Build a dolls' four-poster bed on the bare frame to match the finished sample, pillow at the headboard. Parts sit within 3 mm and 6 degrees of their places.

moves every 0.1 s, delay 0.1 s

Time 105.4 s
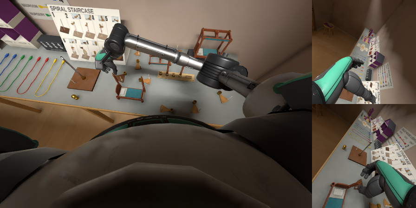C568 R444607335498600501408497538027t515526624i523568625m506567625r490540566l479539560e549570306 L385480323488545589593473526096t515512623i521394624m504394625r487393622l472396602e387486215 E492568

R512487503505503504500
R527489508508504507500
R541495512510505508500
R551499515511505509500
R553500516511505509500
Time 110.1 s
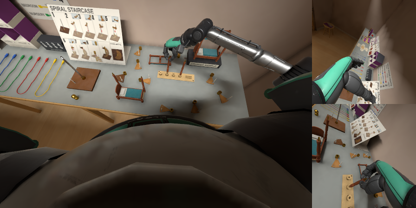C568 R518612360498600501422497563004t516540623i521559624m504558624r490540566l479539559e602560291 L385480323488545589593473526096t515512623i521394624m504394625r487393622l472396602e387486215 E492568

R469491462500481500500
R467493460499481500500e493500507
R467493460499481500500
R468493460499480500500
R468492460500480500500
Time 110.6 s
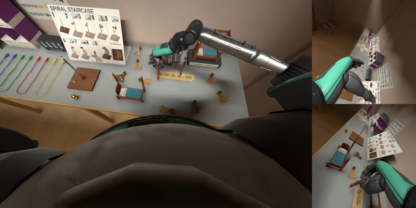C568 R502607341498600501406497535004t516540623i521559624m504558624r490540566l479539559e600561293 L385480323488545589593473526096t515512623i521394624m504394625r487393622l472396602e387486215 E492568

R468493459500481500500
R468493460499481500500
R469495461499481500500
R471497464500482500500
R479505474500488500500
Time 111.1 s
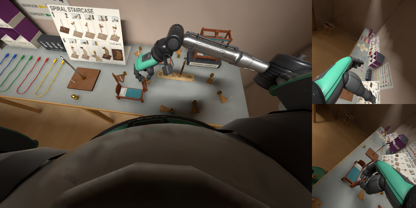C568 R485604320498600500400498500004t516540623i521559624m504558624r490540566l479539559e591564298 L385480323488545589593473526096t515512623i521394624m504394625r487393622l472396602e387486215 E492568

R489512486499493501500
R496511494
hold
hold
hold
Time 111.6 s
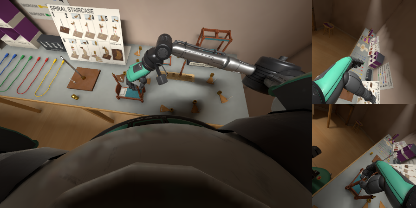C568 R479607312497600499401497487004t516540623i521559624m504558624r490540566l479539559e586567299 L385480323488545589593473526096t515512623i521394624m504394625r487393622l472396602e387486215 E492568

hold
hold
R502503499
R503507498
R502509498
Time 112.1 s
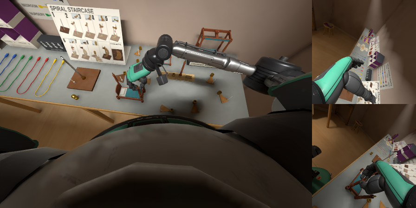C568 R480608312497600499401497487004t516540623i521559624m504558624r490540566l479539559e586567299 L385480323488545589593473526096t515512623i521394624m504394625r487393622l472396602e387486215 E492568

R501508499
R500507500
R500506500
hold
hold
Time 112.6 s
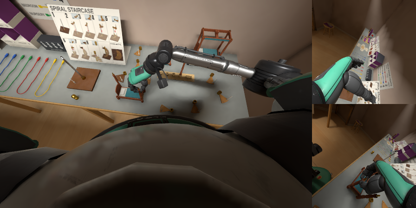C568 R480612312497600499401497487004t516540623i521559624m504558624r490540566l479539559e587568298 L385480323488545589593473526096t515512623i521394624m504394625r487393622l472396602e387486215 E492568

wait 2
R499502501500500499500
R499505502499500499500
R499507502
R500506501498500500500
R500503501
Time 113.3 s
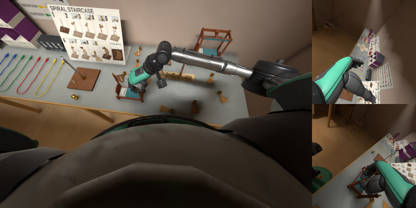C568 R480614312498600498401498487004t516540623i521559624m504558624r490540566l479539559e586569298 L385480323488545589593473526096t515512623i521394624m504394625r487393622l472396602e387486215 E492568

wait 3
Rt500503499i500499499m500499499
Rt500499500i500499500m500499500
Ri500501500m500501500
Rt500498500i500502500m500502500
Rt500498500i500503500m500503500
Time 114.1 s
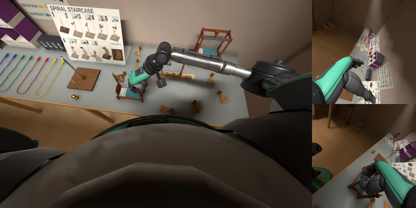C568 R480614312498600497401497487006t516538623i521560624m504559624r490540566l479539559e585569298 L385480323488545589593473526096t515512623i521394624m504394625r487393622l472396602e387486215 E492568

Rt500497500i500503500m500503500
Rt500491501i501506501m501506501
R500500500t500491501
Rt500492501i502503501m502505501
Ri501501501
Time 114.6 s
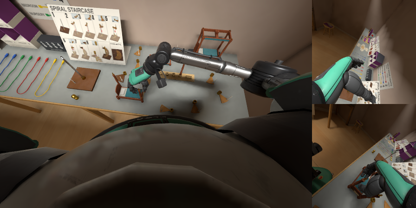C568 R480615312498600497401497487021t516529624i522566625m505566624r490540566l479539559e585569298 L385480323488545589593473526096t515512623i521394624m504394625r487393622l472396602e387486215 E492568

hold
Ri500501500
R500495500
R500488500
R500482500t500499500
R500480500
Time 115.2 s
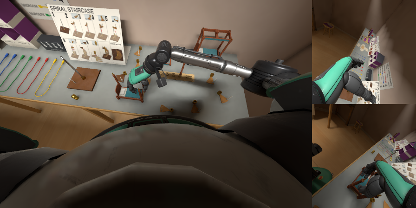C568 R480612312498600497401497488026t515527624i523568625m506567625r490540566l479539559e585569298 L385480323488545589593473526096t515512623i521394624m504394625r487393622l472396602e387486215 E492568

R500485500
hold
R500498500
hold
hold
hold
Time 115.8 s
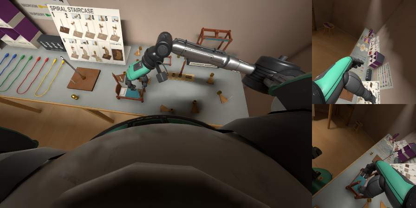C568 R480606312498600497401497487027t515526624i523568625m506567625r490540566l479539559e585567300 L385480323488545589593473526096t515512623i521394624m504394625r487393622l472396602e387486215 E492568

R502490500503502501500
R505480502506504503500
R517480510510507506500
R530487519513509507500
R541494526514510508500
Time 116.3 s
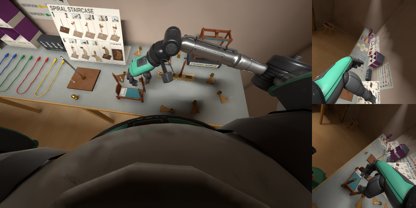C568 R484600316492599508400493494027t515526624i523568625m506568625r490540566l479539559e591565298 L385480323488545589593473526096t515512623i521394624m504394625r487393622l472396602e387486215 E492568

R546498530513510508500e546479468
R547500533511510507500e541476468
R546500533508511505500e533476471
R545500534504511503500e525477477
R545500535500511501500
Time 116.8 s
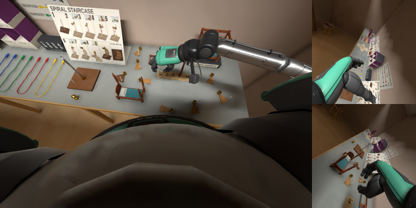C568 R507599333484594529403480511027t515526624i523568625m506568625r490540566l479539559e612554282 L385480323488545589593473526096t515512623i521394624m504394625r487393622l472396602e387486215 E492568

R544500536495511499500
R544499535490511498500
R542499535486511497500
R541500534485511496500
R538505532485510496500
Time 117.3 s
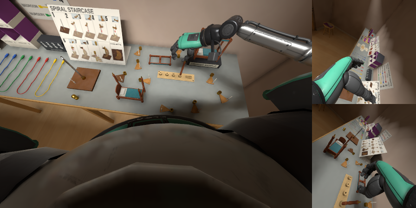C568 R530599351492598516406487533027t515526624i523568625m506568625r490540566l479539559e617547278 L385480323488545589593473526096t515512623i521394624m504394625r487393622l472396602e387486215 E492568

R533511527487509496500
R521518517492506497500
R508522507
R501516501
R500506499500500500500
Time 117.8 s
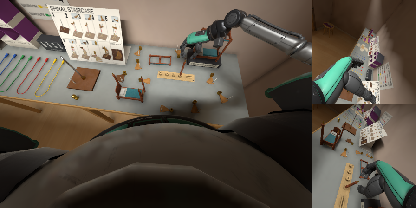C568 R542607360497600501410497544027t515526624i523568625m506568625r490540566l479539559e614550283 L385480323488545589593473526096t515512623i521394624m504394625r487393622l472396602e387486215 E492568

hold
hold
R499506500500500499500t500503500i500498500m500498500
R498512499t500505500i500496500m500496500
R498517499
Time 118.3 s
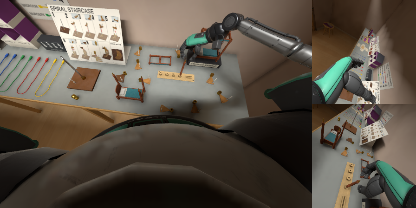C568 R542610360498600501410498544025t515527624i523567625m506567625r490540566l479539559e613551283 L385480323488545589593473526096t515512623i521394624m504394625r487393622l472396602e387486215 E492568

R499517500t500501500i501500500m501500500
R500516500t500505499i500498500m500499500r500500498l500500499
R500514500t500501500r500501500l501500500
R500509500t500502500i500499500m500499500r500500499
Rt500504499i500498499m500498499r500500498l500501498
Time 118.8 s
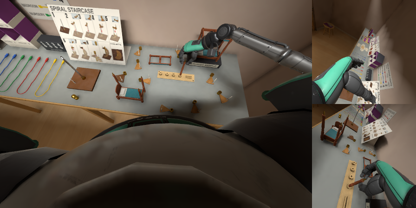C568 R541618359498600501410498544016t515532624i523563625m506564625r490540565l479539559e612554283 L385480323488545589593473526096t515512623i521394624m504394625r487393622l472396602e387486215 E492568

Rt499500500i501500500m501500500r500500501l500500501
R500499499t499498500m500499500r500500501l500500501
Rt500501501i499499500m499498500
Rt501505499i499497499m499497499
Ri499497499m499497499
Rt501506498i499497499m499497499
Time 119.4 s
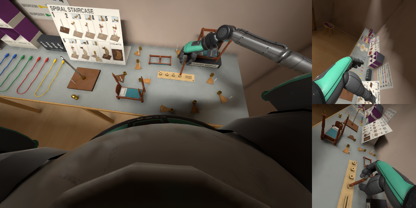C568 R542618359498600501410498544012t515534624i523562625m506561624r490540566l479539560e612554283 L385480323488545589593473526096t515512623i521394624m504394625r487393622l472396602e387486215 E492568

Rt501505499i499497499m499497499
Ri499497499m499497499
Rt500505499i499497499m500497499
Rt499506498i499497499
Rm500497499
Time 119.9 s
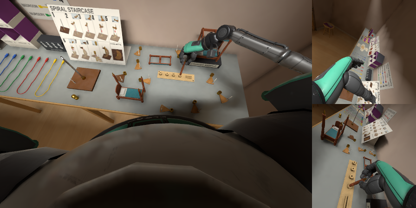C568 R542618359498600501410498544004t516539623i522559624m504558623r490540566l479539560e612554283 L385480323488545589593473526096t515512623i521394624m504394625r487393622l472396602e387486215 E492568

hold
hold
R500490500
R500478500
R500465500e506485500
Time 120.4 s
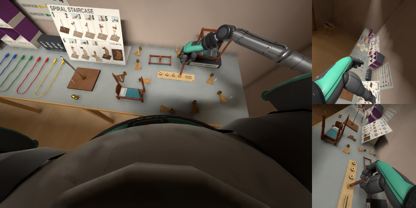C568 R541617359498600501410498544004t516540623i522559624m504558623r490540566l479539560e612554283 L385480323488545589593473526096t515512623i521394624m504394625r487393622l472396602e387486215 E492568

R499457500
R493451499
R484451497499499500500
R468463494
R453479492
